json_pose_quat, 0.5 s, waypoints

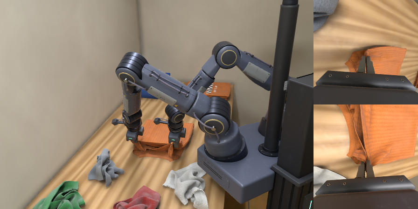R 339 207 73, 30 -19 -94, 69 -64 35, 4. L 481 361 72, 43 -17 -89, 66 -61 44, 2. Base. Camera -657 774 809, 82 -39 -41, -45 -89 -5
{"right": {"position": [0.339, 0.207, 0.073], "rotation": [0.148, 0.899, 0.399, 0.100], "gripper": 0.004}, "left": {"position": [0.481, 0.361, 0.072], "rotation": [0.174, 0.882, 0.405, 0.165], "gripper": 0.002}, "base": [0.000, 0.000, 0.000]}

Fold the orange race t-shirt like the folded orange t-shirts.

{"right": {"position": [0.335, 0.211, 0.041], "rotation": [0.176, 0.894, 0.397, 0.112], "gripper": 0.006}, "left": {"position": [0.478, 0.365, 0.040], "rotation": [0.217, 0.869, 0.403, 0.185], "gripper": 0.000}}
